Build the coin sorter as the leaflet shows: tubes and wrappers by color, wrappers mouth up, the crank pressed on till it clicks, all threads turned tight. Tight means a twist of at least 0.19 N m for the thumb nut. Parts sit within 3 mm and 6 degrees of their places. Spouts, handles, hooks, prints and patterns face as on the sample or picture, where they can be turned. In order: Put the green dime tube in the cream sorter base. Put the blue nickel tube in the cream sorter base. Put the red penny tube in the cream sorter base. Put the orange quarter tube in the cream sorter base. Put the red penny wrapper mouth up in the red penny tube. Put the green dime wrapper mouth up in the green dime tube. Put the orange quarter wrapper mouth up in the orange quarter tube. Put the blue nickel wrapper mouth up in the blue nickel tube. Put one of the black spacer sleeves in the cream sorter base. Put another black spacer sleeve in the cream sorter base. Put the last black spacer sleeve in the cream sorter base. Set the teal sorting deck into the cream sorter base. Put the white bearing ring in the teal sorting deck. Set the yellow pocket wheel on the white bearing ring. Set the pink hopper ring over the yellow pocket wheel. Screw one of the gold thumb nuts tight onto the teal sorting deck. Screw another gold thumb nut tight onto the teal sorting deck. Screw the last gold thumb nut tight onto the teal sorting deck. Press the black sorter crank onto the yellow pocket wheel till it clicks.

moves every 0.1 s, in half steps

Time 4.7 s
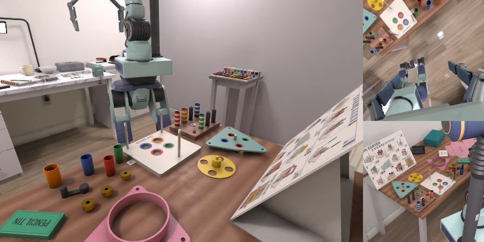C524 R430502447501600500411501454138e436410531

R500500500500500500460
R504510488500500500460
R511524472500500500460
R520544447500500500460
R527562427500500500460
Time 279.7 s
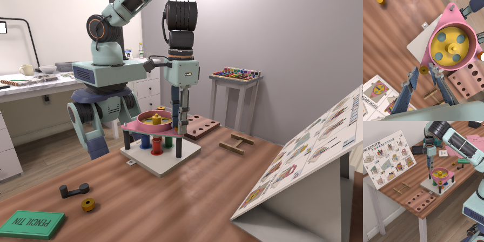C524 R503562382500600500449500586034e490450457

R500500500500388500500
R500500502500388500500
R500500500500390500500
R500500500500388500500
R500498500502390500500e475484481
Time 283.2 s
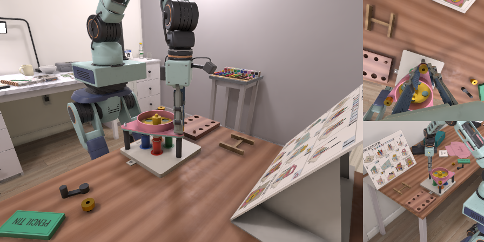C524 R503562383501600500487500401027e473438444

R498500498500610500500e533514523
R498500498500610500500
R498500498500610500500
R498500498500608500500
R498500498500610500500
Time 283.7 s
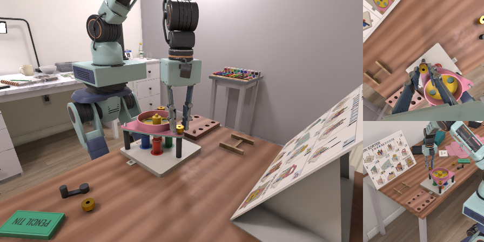C524 R504562383500600500405500469027e481442451

R496500496500610500500e531522523
R496500496498610500500
R496500496498610502500
R496500496498610502500
R494500496498610502500
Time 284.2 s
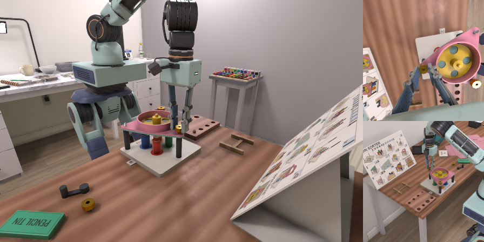C524 R504562383500600500424500565027e488448456

R494500496498610502500e529528519
R494500496498610502500
R494500498498610502500
R494500498498608502500
R494500498498594502500e521528515
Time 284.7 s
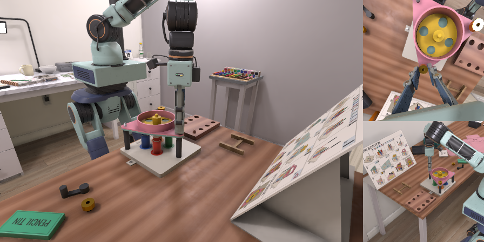C524 R504562383501600500516499599027e494455461

R494500498498574502500
R494500498500544502500
hold
hold
hold
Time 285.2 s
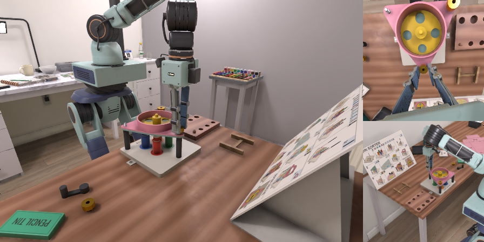C524 R504562383501600501549499587027e497458462

R494500498500466502510
R494500498500430502507e490486494
R494500498500406502500
R498502502500392500500
R500500502500390500500
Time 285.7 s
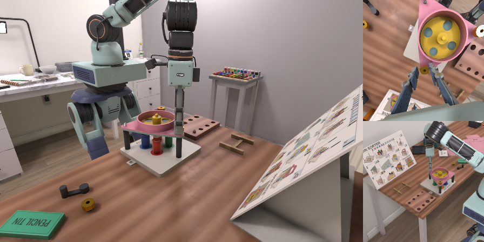C524 R503562382500600500487500599034e493453460

R500500500502390500500e477476483
R502500500502388500500
R500500500500390500500
R500500500500388500500
R500500500500388500500e475480481
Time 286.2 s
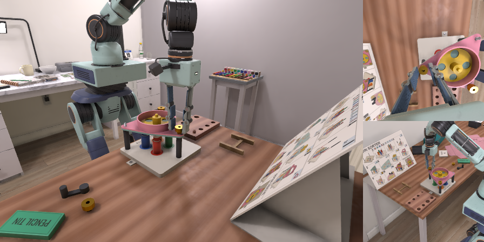C524 R503562382500600500408500540034e486446454

R500500500500390500500
R500500502500390500500
R500500500502390500500
R502500500502388500500
R500500500500388500500e475486481
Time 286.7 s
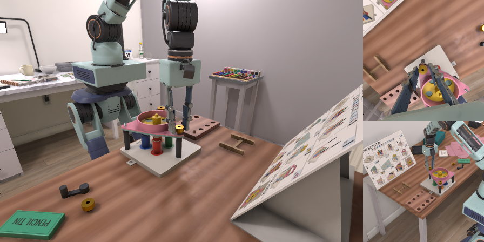C524 R503562382500600500413500450034e478441448

R500498500500390500500
R500500502500390500500
R502500500500390500500
R500500500500390500500
R500500500500388500500
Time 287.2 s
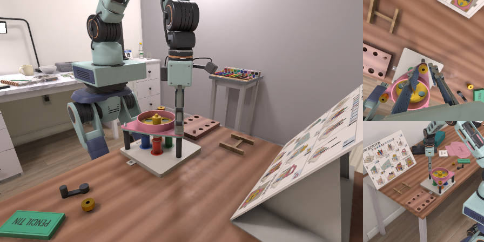C524 R503562382500600500498500400034e471438442

R500500500500388500500e475494481
R500500500500390500500
R502500502502390500500
R500500500502390500500
R500500500500390498500
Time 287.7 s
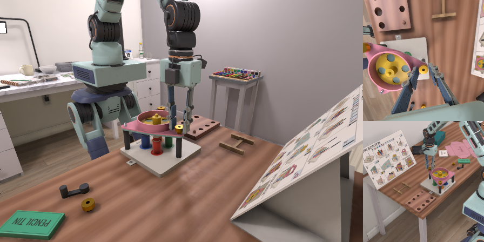C524 R503562382499600500590501457034e463437436

R502500500500392498500e475498483
R500498502500406500500
R500500502500426500483
R500500500
R500500500500494500500
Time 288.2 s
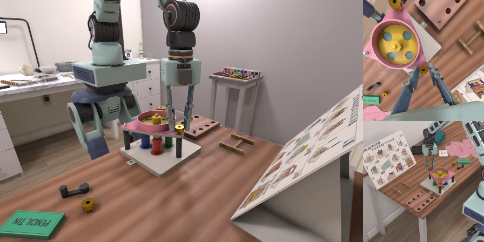C524 R503562382500600500596500529028e458437432

R502500500500506500500
hold
hold
hold
hold
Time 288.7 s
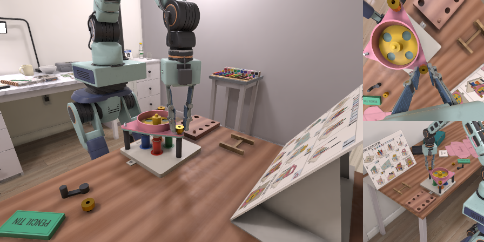C524 R503562382500600500596500527027e458437432

R500500500500534500500
R500500500500570500500
R500500500500594500500
R500502500500604500500
R500502500500610500500
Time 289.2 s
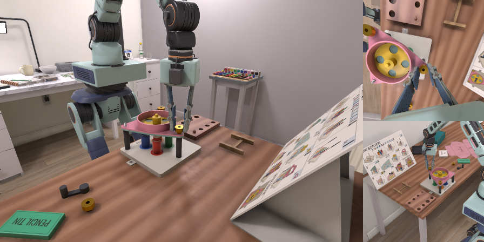C524 R503562382500600500593500464027e462437436

R500502500500610500500e533504525
R498502500500612500500
R498502498500610502500
R498502498500610502500
R498502498500610502500
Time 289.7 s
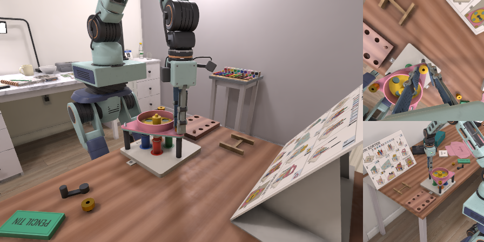C524 R503562382501600500527500404027e470438442

R498502500500610502500
R498502498500610502500e533512523
R496502498500612500500
R496502498500612500500
R496502498500610502500e533518525
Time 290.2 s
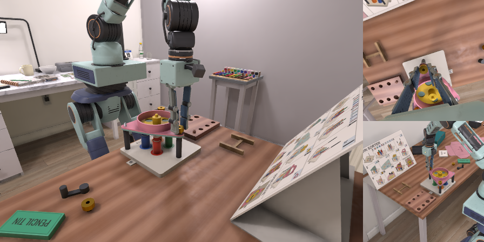C524 R504562383500600500424500435027e478441448

R496502498500610500500
R496502498500612500500
R496502498500610500500
R496502498500610500500e533524523
R496502498500612500500
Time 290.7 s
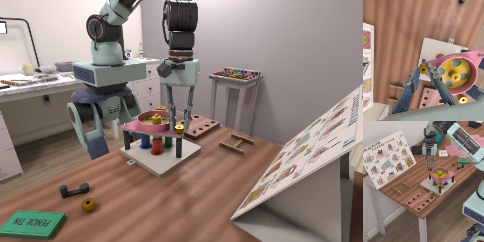C524 R504562383500600500405500531027e486446454

R496502498500610502500
R496502498498610502500
R496502498498612502500
R496502498498606502500e527530519
R496502498498582502500
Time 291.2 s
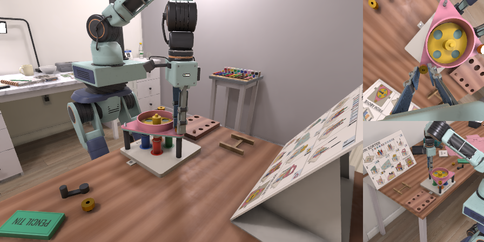C524 R504562383500600500468500595027e493453459

R496502498498556502500
R496502498500546502500
R496502498500544502500
R496502498498542502500
R496502498498542502500
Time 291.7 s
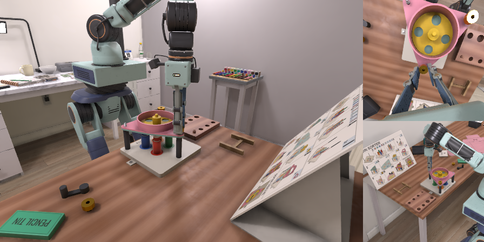C524 R504562383501600500524499597027e495456461

R496502498500544502500e512518508
R496502496500540502500
R496502496498524502500
hold
hold
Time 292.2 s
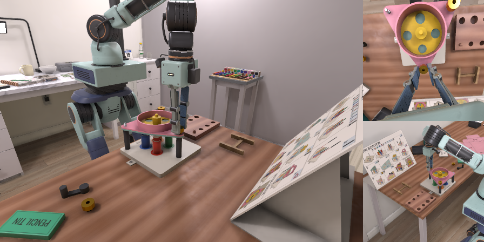C524 R504562383501600501549499587027e497458462

R500500500500500500500
hold
hold
hold
R498500498500466502510
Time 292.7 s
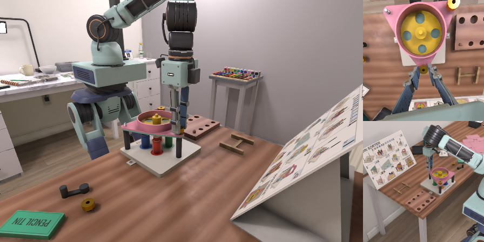C524 R504562383500600501547499588027e497458462

R496500496498430502508
R496500498500410500500
R498502500500400500500e483478487
R500500500500396500500
R500500502500396500500
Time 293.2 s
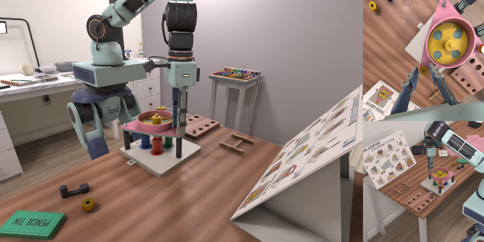C524 R503563382500600500470500596035e492452459

R500500500500410500500
R500500500500428500483
hold
R500500500500498500500
R500500500500528502500
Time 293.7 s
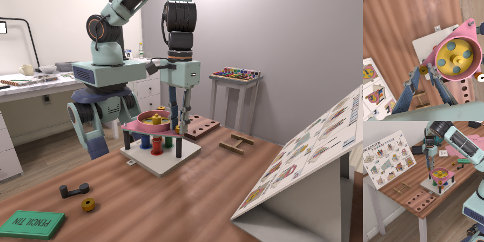C524 R503563382500600499431501572026e489448457

R500500500500548500500e518518511
R500500500500556500500
R500500500500556500500
R500500500500556500500
R500500498500556500500
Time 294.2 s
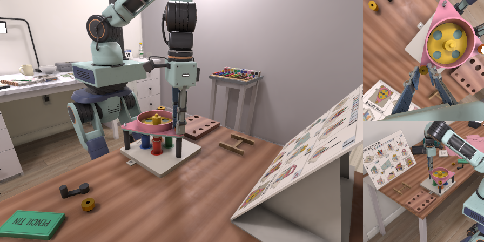C524 R503563383500600500475500597026e492452459

R500500498500556500500
R500500498500552500500
R500500498500540500500
R500500500500486500500
hold
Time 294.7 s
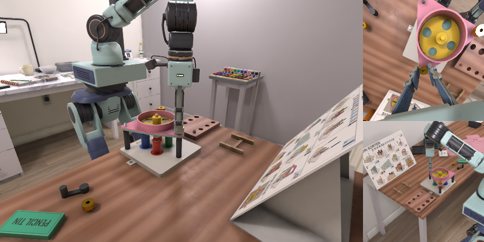C524 R503563383500600500495500600026e494454460

hold
hold
hold
R500500500500506500500
R500500500500514500500
R500500498500520500500
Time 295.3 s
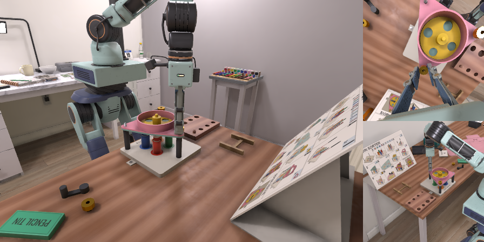C524 R503563383500600500497500600026e494454460

R500500498500518500500
R500500498500512500500
hold
hold
R500500498500504500510
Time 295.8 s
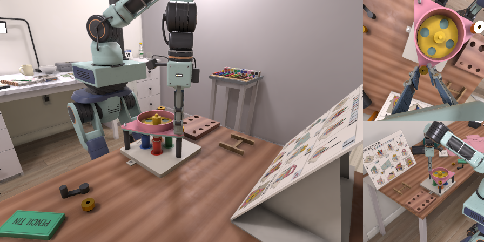C524 R503563383500600500504500600026e494454461

R500500498500504500508
hold
hold
R500496500
R500476500500498500500
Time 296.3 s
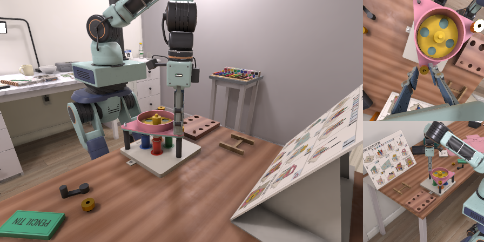C524 R503562382500600500506500600034e494454461

R494456496500490500509
R469452471500466500500e477476483
R440466443502444500500e468482451
R421496425502430500500e461492424
R415526418502424500500e458506412
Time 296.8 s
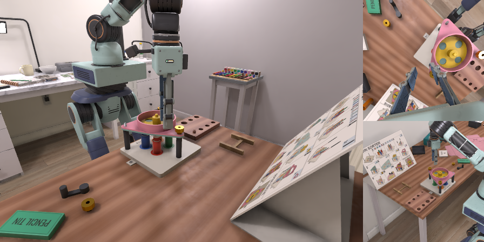C524 R495553374500600500476500597043e487449452

R413542416500420500500e456516406
R413542416500420500500e452520410
R413542418500420500500e446526410
R411542416500420498500e440532413
R413544418500420498500
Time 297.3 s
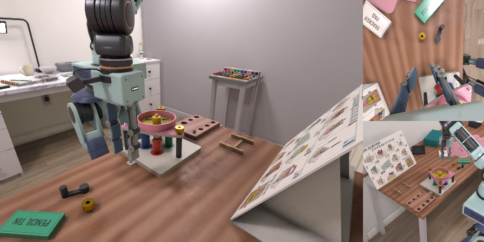C524 R469565349500600501413500550043e474456426

R415546420498422498500
R429552433498434500500
R448556450498450500500
R473550471498470500500
R491536488
